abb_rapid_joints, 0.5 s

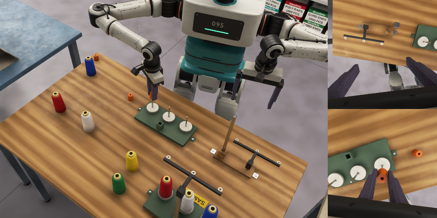R joints 90 58 -97 129 -93 85 -65, 343 -215 119, -2 1 -100, -70 -72 0, 28. L joints 111 49 -89 113 109 -100 66, 392 202 286, 0 0 -100, 0 -100 0, 128. Torso joints 344. Base. Camera 1241 91 1144, -62 -17 -76, -30 95 3
T_ROB_R: MoveAbsJ [89.8,58.1,-96.5,128.8,-93.2,84.6,-65.1], vmax, fine, tool0;
T_ROB_R: g_MoveTo 27.5;
T_ROB_L: MoveAbsJ [111.0,49.2,-89.1,113.1,109.4,-99.8,65.8], vmax, fine, tool0;
T_ROB_L: g_MoveTo 128.0;
Set_torso [344.0];
Set_base [0.0,0.0,0.0];

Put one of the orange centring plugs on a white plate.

T_ROB_R: MoveAbsJ [82.5,56.8,-100.4,126.2,-102.2,78.7,-65.0], vmax, fine, tool0;
T_ROB_R: g_MoveTo 11.9;
